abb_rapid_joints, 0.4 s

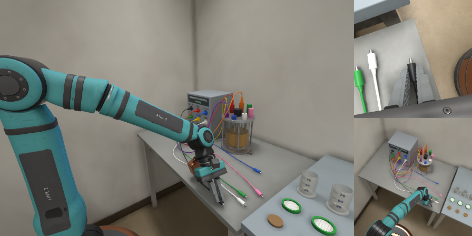R joints -9 -4 127 -35 59 -75, 570 -35 778, 12 -48 -87, -97 -23 0, 12. Base. Camera 345 -469 1251, 19 93 -31, 97 -22 -7
MoveAbsJ [-8.6,-4.2,127.3,-35.3,59.2,-75.2], vmax, fine, tool0;
g_MoveTo 12.3;
Set_base [0.0,0.0,0.0];

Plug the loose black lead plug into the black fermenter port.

MoveAbsJ [-6.6,-5.5,118.0,-21.5,65.9,-86.5], vmax, fine, tool0;
g_MoveTo 0.3;
Set_base [-0.2,0.0,0.0];
